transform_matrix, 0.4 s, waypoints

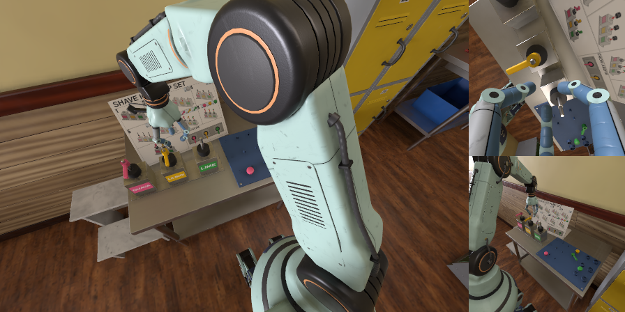R 472 235 232, 0 0 -100, 57 -82 0, 38, tips 0 -27 147, 23 13 146, -24 13 147. Base. Head -21 57. Camera 38 184 703, 51 -20 -84, -36 -93 0
matrix: 0.825 0.566 0.003 0.472 0.566 -0.825 0.004 0.235 0.004 -0.001 -1.000 0.232; gripper: 0.038; thumb: 0.000 -0.027 0.147; index: 0.023 0.013 0.146; middle: -0.024 0.013 0.147
base: 0.000 0.000 0.000
head: -0.371 0.991

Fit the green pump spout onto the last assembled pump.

matrix: 0.583 0.812 -0.001 0.482 0.812 -0.583 0.002 0.091 0.001 -0.002 -1.000 0.207; gripper: 0.039; thumb: 0.000 -0.028 0.147; middle: -0.024 0.013 0.146
